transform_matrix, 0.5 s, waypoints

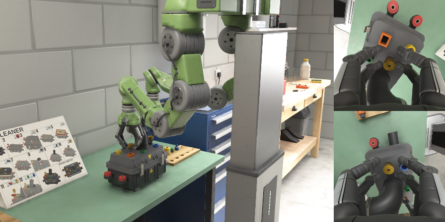R 427 -109 988, 0 0 -100, -98 18 0, 33, tips 18 -24 146, 18 24 147, -18 25 146, -18 -24 146. L 424 61 966, -1 -1 -100, 92 40 -1, 27, tips 18 22 147, 18 -22 147, -18 -22 147, -18 22 147. Base. Camera -584 1255 1480, 55 -80 -23, -82 -57 1
right matrix: -0.178 -0.984 0.000 0.427 -0.984 0.178 0.002 -0.109 -0.002 0.001 -1.000 0.988; gripper: 0.033; thumb: 0.018 -0.024 0.146; index: 0.018 0.024 0.147; middle: -0.018 0.025 0.146; ring: -0.018 -0.024 0.146
left matrix: -0.401 0.916 -0.009 0.424 0.916 0.401 -0.005 0.061 -0.001 -0.011 -1.000 0.966; gripper: 0.027; thumb: 0.018 0.022 0.147; index: 0.018 -0.022 0.147; middle: -0.018 -0.022 0.147; ring: -0.018 0.022 0.147
base: 0.000 0.000 0.000

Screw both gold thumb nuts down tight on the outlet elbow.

right matrix: -0.173 -0.985 -0.003 0.428 -0.985 0.173 0.000 -0.109 0.000 0.003 -1.000 0.988; gripper: 0.034; index: 0.018 0.026 0.146; middle: -0.018 0.024 0.146
left matrix: -0.330 0.944 -0.003 0.425 0.944 0.330 -0.006 0.062 -0.004 -0.005 -1.000 0.966; gripper: 0.000; thumb: 0.019 -0.020 0.120; index: 0.018 0.034 0.106; middle: -0.018 0.036 0.100; ring: -0.018 -0.035 0.101
